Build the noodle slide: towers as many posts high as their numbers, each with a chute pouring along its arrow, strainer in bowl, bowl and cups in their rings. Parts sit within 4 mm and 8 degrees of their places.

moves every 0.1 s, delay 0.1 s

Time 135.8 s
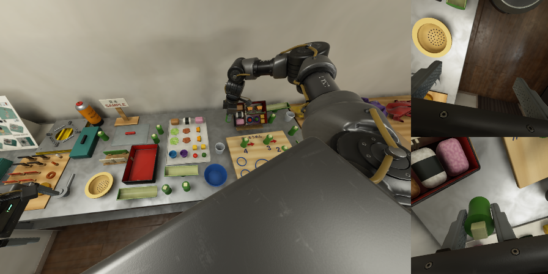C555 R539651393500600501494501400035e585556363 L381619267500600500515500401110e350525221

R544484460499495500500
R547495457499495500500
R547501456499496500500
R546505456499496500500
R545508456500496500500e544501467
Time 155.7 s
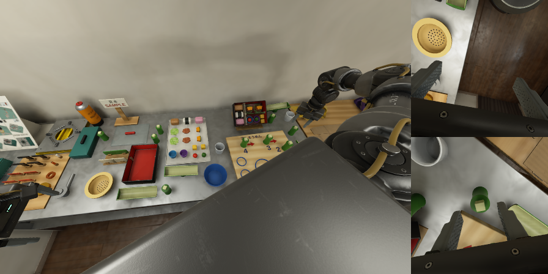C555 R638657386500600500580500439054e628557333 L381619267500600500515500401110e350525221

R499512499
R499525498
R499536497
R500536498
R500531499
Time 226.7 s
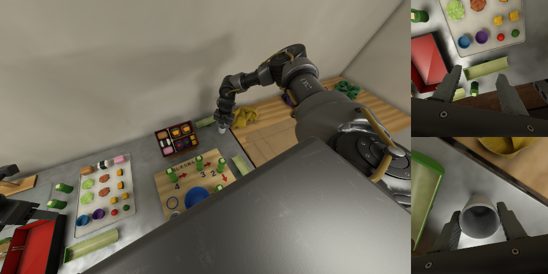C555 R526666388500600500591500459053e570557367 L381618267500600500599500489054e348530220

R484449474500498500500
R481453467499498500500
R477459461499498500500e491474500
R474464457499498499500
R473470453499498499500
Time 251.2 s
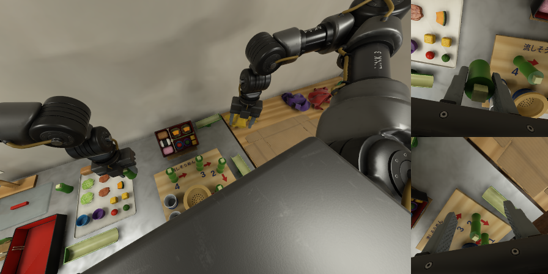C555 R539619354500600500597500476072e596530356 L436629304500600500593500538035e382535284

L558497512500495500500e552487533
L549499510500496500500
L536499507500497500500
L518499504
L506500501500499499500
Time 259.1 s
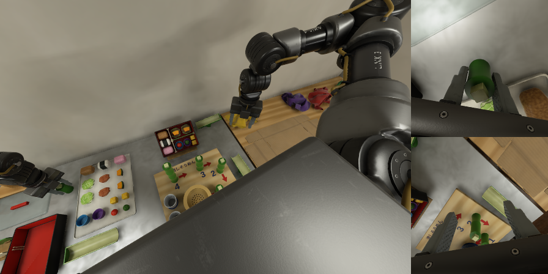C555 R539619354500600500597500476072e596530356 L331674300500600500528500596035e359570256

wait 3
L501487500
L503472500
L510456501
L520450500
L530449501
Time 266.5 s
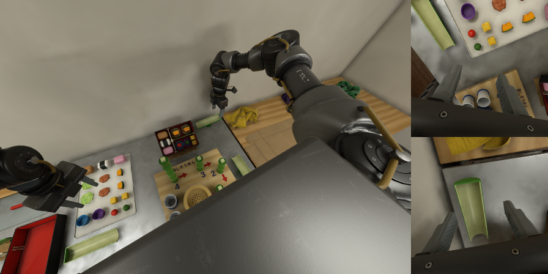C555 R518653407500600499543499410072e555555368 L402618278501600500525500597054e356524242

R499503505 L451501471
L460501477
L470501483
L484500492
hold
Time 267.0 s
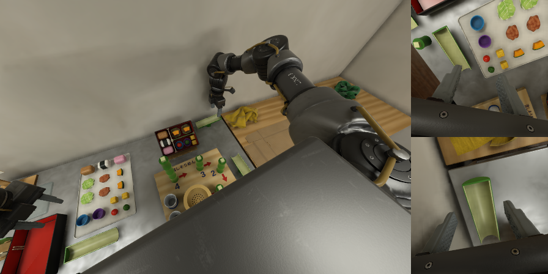C555 R517654410500600500540500408072e553556369 L382619267501600500525500597054e349529220

hold
hold
L500500499
R496505498500501500500
R491516495
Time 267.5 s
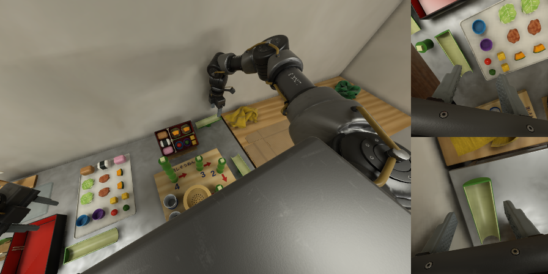C555 R517654409500600500540500408072e552556368 L381619267500600500525500597054e348529220

R488529493
R489538494
R492537497
R497530499
R499518499
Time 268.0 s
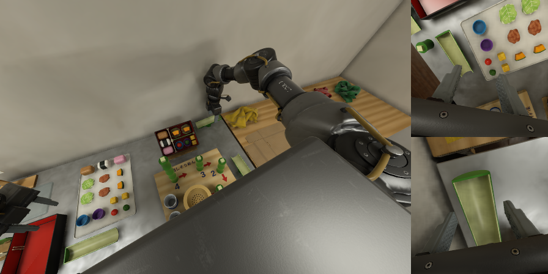C555 R512668407500600500539500408072e546567366 L381619267500600500525500597054e349529220

R500508499
hold
hold
R501500500500500500468
hold
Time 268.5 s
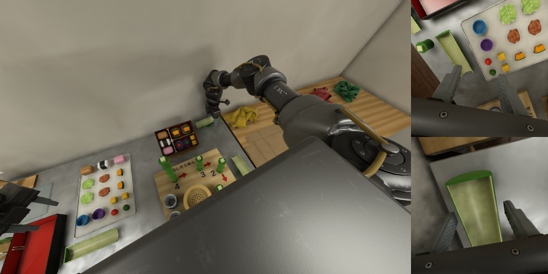C555 R512672407500600500539500408066e545569366 L381619267500600500525500597054e349529220

hold
hold
hold
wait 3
R500486498
R502470496500498500500
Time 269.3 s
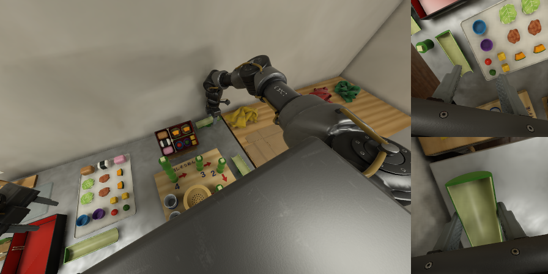C555 R512671407500600500539500408051e546568366 L381619267500600500525500597054e349529220

R505454488500496500500e527461506
R508448477500495500500
R507448467499495500500
R503450461499494500500
R497456456499494500500
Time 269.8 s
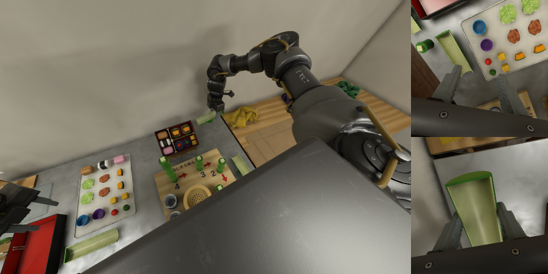C555 R514648396500600501546500411051e561550368 L381619267500600500525500597054e348529220

R490460452499494500500
R481467450499494500500e500476498
R473473449499493500500
R465481450499493500500
R461487455499494500500e464488500
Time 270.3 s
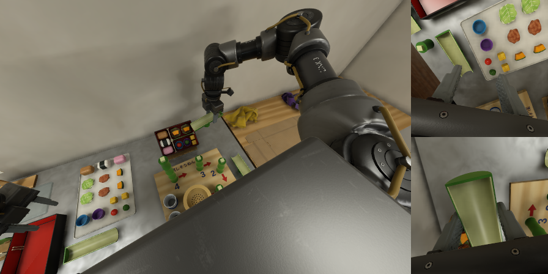C555 R505632373500600501555501417051e561540368 L381618267500600500525500597054e349529220

R464493464499495500500e460485498
R473497474
R485499486500498500500
hold
hold
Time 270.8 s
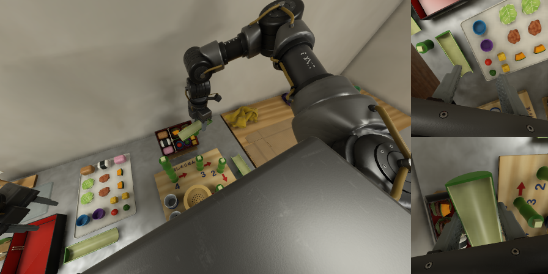C555 R494630362500600500560500420051e549536367 L381619267500600500525500597054e349529220

R501500500
hold
B499500496
B495500485
B488500469
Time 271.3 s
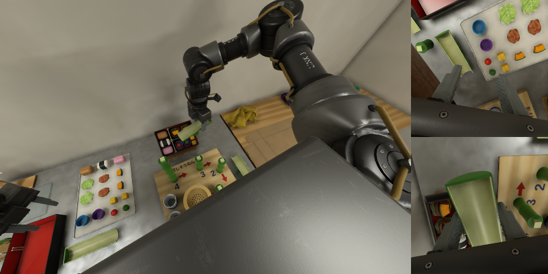C555 R494631361500600500560500420051e548536368 L382619267501600500525500597054e350529218

R503500500 L503499501 B482501452
R505499499 B478501439
B475502430
R502499500 B473502426
L499500500 B473502427
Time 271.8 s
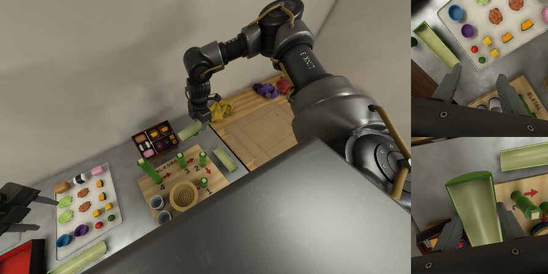C555 R494631362500600500560500420051e548536367 L381618267500600500525500597054e348529220

B474502432
L499500499 B477501440
B482501451
R499500500 B488501466
L498501500 B494500482
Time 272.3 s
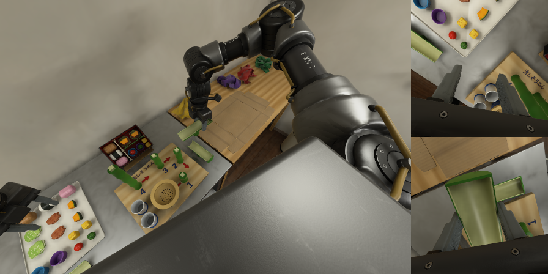C555 R494630362499600501560501420051e548536367 L381618267500600500525500597054e348529221

hold
R496500500 L497501499
hold
hold
hold
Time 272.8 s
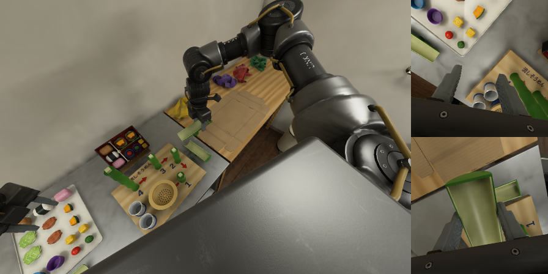C555 R494630362500600500560500420051e549536367 L381619267500600500525500597054e349529220

hold
L500500500
hold
hold
hold
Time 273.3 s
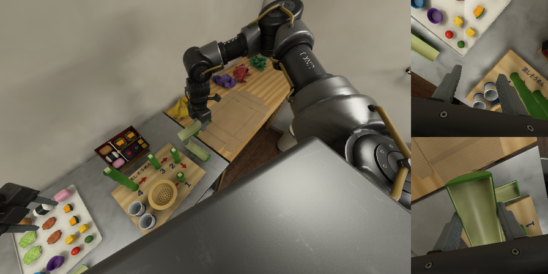C555 R494630362500600500560500420051e549536367 L381618267500600500525500597054e349529220

R491500491500498500500
R481500481500496500500
R468499469500493500500
R460497462500492500500
R456498458500491500500
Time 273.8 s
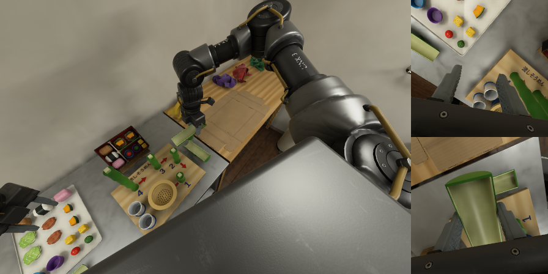C555 R483630352500600500566500425051e536536365 L381618267500600500525500597054e348529220

R456499458500491500500e447498485
R458504459499491500500e447500482
R461509462499491500500e450506481
R471516471500493500500
R482518482500495501500
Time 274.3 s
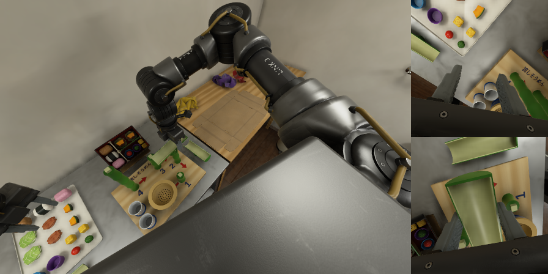C555 R464633334501600500576500435051e513538358 L381619267500600500525500597054e349529220

R493513493500497501500
hold
hold
R501500500
hold
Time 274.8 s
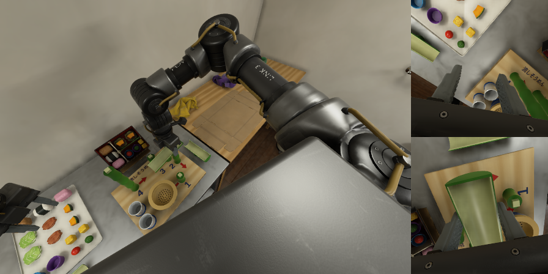C555 R462637332500600500578500437051e510541357 L381618267500600500525500597054e348529220

R503501495
R511504487
R519507480
R523509476
R522510476
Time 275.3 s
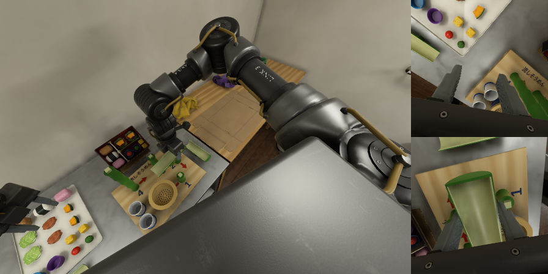C555 R468639325500600500578501437051e511544358 L381619267500600500525500597054e349529220

R520511477
R517513481
R512513487500501499500
R507514493
R504515496
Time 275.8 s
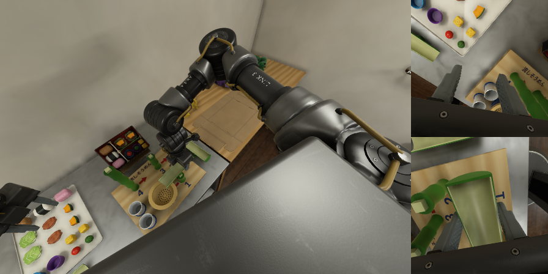C555 R475646317501600500577500436051e510549358 L381619267500600500525500597054e349529220

R501515499e497509499
R500513500
R500511500
R500509500
R500507500
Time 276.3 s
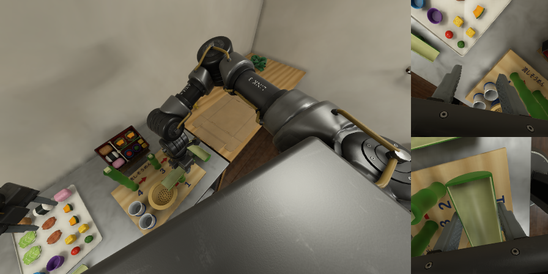C555 R475652317501600500577500436051e509554357 L381618267500600500525500597054e349529220

hold
hold
hold
R501501499500500500519
hold
hold
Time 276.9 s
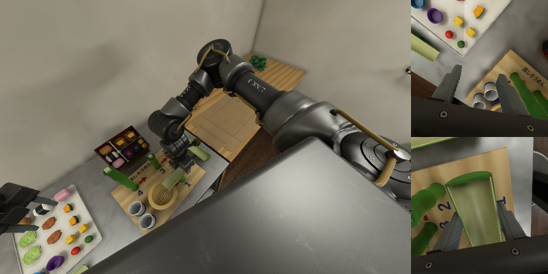C555 R475652317500600501577500436055e509554357 L381618267500600500525500597054e349529220

hold
hold
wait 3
R503487502 L494505490500498500500
R508474505 L487511478500495500500
R521465513 L479519464500493500500
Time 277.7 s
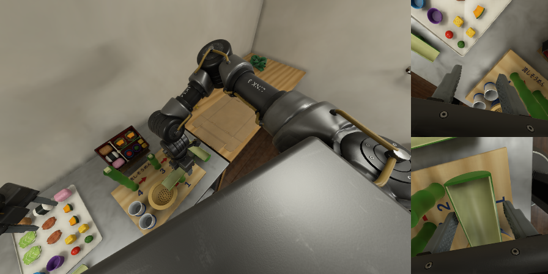C555 R476648317500600500577500436070e511551357 L379620263500600500522500597054e348531215

R534466519 L477524456500491500500
R545470525 L479528452500491500500
R549473528e560475517 L485529451500490501500
R551477530e564476513 L491528449500490501500
R550479529e568479510 L497527449500491501500
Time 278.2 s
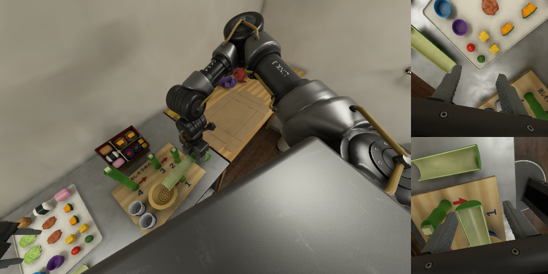C555 R494635328500600501577500436070e536538366 L370632243500600500509500600054e349546188

R550480528e570483505 L502527446500491500500
R551480529e574486500 L505526445500490500500
R551482529e574488494 L508525445500490500500e530518442
R552483530e576491489 L511524445500490500500e533507445
R552484530e572493483 L513522443499490501500e536495448
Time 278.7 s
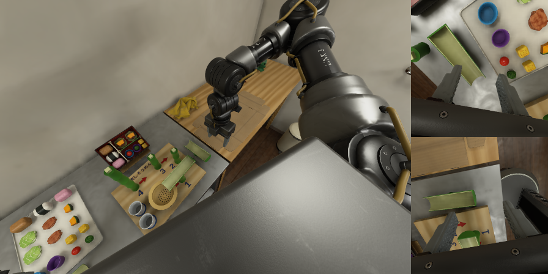C555 R518625342500600500577500436070e572532365 L372645219501600501493499600054e360556160

R549485529e567493480 L514521443499490501500e540493449
R541487523500500500500e552490479 L515520446500491501500
R530490517 L516519448500491500500
R516495510 L514516456500492500500
L510512469500494500500
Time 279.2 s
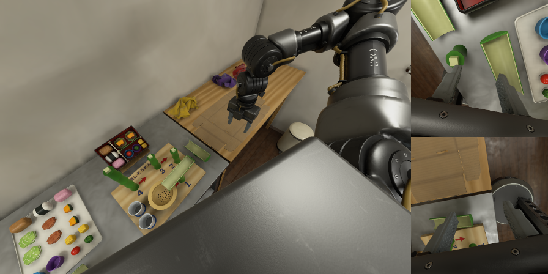C555 R538619353499600500577500436070e595529356 L379654192500600500477500597054e380554138

L505507484
hold
L500500500
hold
hold
